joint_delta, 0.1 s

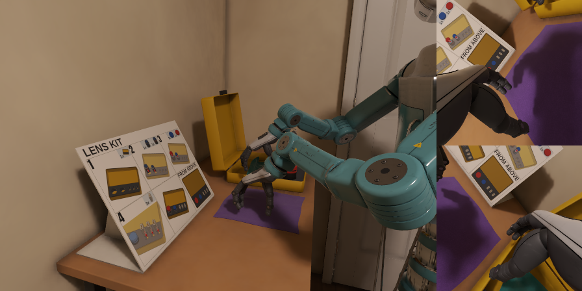R joints 49 16 -47 94 18 -81 35, 563 -74 88, 1 -3 -100, 97 23 0, 72, tips 15 3 125, 21 90 126, 4 90 125. L joints 50 37 -63 104 24 -69 48, 524 155 42, 1 5 -100, -98 21 0, 72, tips 15 -3 124, 21 -90 125, 4 -91 125. Torso joints 299. Base. Camera 374 864 407, 34 -91 -24, -94 -35 0

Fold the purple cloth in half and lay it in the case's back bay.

R455479468522424485563499t500500500i500500500m500501500 L500500500500500500500499t500500500i500500500m500500500
